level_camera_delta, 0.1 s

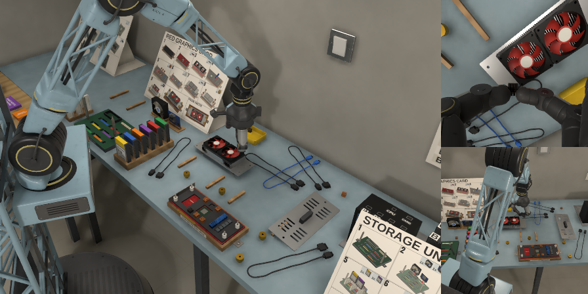R 71 878 1162, 0 100 5, -7 -5 100, 6, tips 0 -18 158, 30 109 169, 0 12 161, -30 108 170. Base. Camera 983, 0 61 79, 100 0 0

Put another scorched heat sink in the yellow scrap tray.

R521505551500477500494t500502498i500504497m500495498r500506495 B500500500
